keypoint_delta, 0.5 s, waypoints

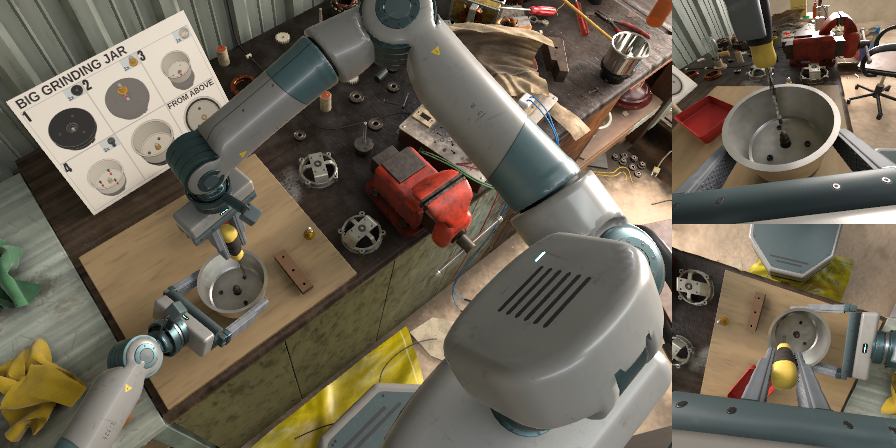R -191 869 431, 1 100 0, -69 1 -73, 29. L -202 1011 404, 52 50 69, 80 0 -60, 122. Base. Camera 1080, 0 88 48, 100 0 0

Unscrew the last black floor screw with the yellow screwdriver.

R501508502485501456513500538 L500500500492500506508500494 B500500500
